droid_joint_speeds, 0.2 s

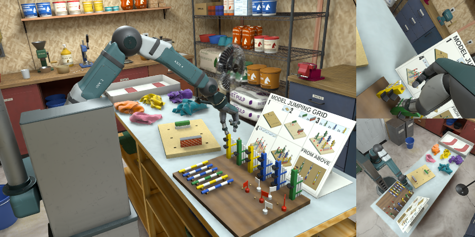R joints 93 36 95 14 -17, 36 -625 160, -18 2 -98, 19 -98 -6, 18, tips 16 23 124, 15 70 125, 6 43 74. Torso joints 703. Base. Camera -913 20 684, 85 -36 -37, -42 -91 -7

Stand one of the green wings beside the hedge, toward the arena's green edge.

[0.25, 0.04, -0.18, 0.22, 0.17, 0.81, 0.000, 0.000, 0.000, 0.000, 0.000, 0.000, 0.000, 0.000, 0.000, 0.000, 0.000, 0.000, 0.00]
